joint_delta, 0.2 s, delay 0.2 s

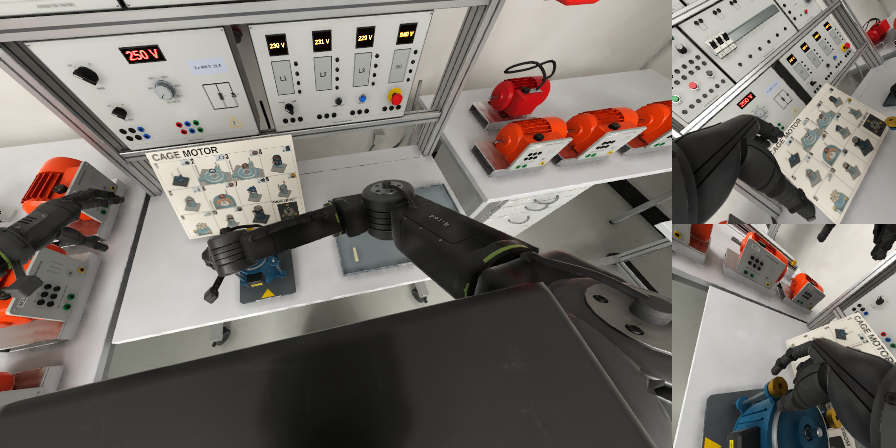R joints 59 -4 -94 95 29 -68 56, 358 216 178, -1 0 -100, 65 76 0, 9, tips -1 25 105, 26 55 105, 6 38 58, -9 34 52, -18 33 47. L joints -27 51 39 123 84 -54 -22, 429 382 337, 38 -18 -91, -82 38 -42, 81, tips 13 10 103, 18 -89 104, 3 -90 105, -11 -90 102, -24 -88 86. Torso joints 797. Base. Camera 118 -11 721, 49 -10 -86, -20 -98 0

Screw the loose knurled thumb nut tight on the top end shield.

R500500500500500501500491t505512500i495489498m500500499r500500500l500500500 Lt500500500 B500500500
